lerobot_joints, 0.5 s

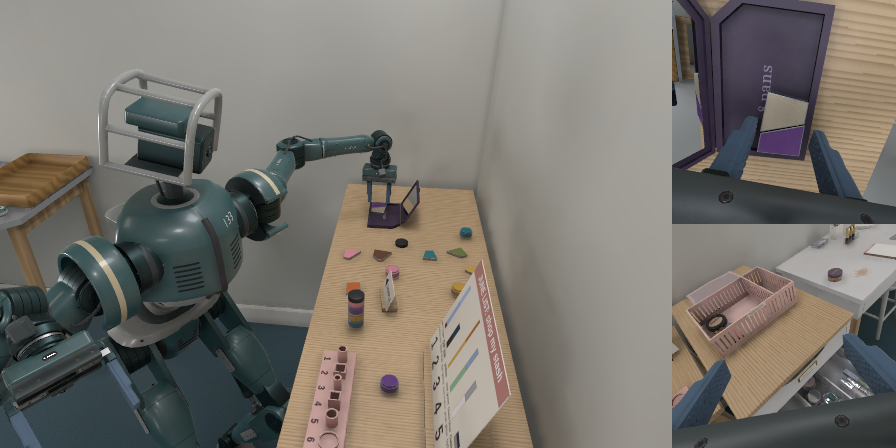R joints 3 64 49 141 -112 94 32, 376 -398 273, 88 -7 -46, -8 -100 0, 110. L joints 88 123 -88 70 -89 91 -118, 58 753 52, 0 0 -100, -90 -43 0, 52. Torso joints 254. Base. Camera 908 -534 831, -55 67 -50, 78 63 -1
{"right_j1.pos": 2.9, "right_j2.pos": 64.2, "right_j3.pos": 48.6, "right_j4.pos": 141.1, "right_j5.pos": -112.0, "right_j6.pos": 93.8, "right_j7.pos": 32.0, "right_grip.pos": 100, "left_j1.pos": 87.6, "left_j2.pos": 123.4, "left_j3.pos": -87.7, "left_j4.pos": 69.5, "left_j5.pos": -88.7, "left_j6.pos": 90.5, "left_j7.pos": -118.4, "left_grip.pos": 47, "t1.pos": 253.9, "forward.pos": 0.0, "left.pos": 0.0, "turn_left.pos": 0.0}

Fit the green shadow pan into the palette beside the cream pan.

{"right_j1.pos": 3.0, "right_j2.pos": 64.3, "right_j3.pos": 48.7, "right_j4.pos": 141.0, "right_j5.pos": -111.9, "right_j6.pos": 93.8, "right_j7.pos": 32.0, "right_grip.pos": 100, "left_j1.pos": 87.0, "left_j2.pos": 124.0, "left_j3.pos": -86.0, "left_j4.pos": 72.1, "left_j5.pos": -88.8, "left_j6.pos": 91.8, "left_j7.pos": -113.4, "left_grip.pos": 47, "t1.pos": 253.3, "forward.pos": 0.0, "left.pos": 0.0, "turn_left.pos": 0.0}
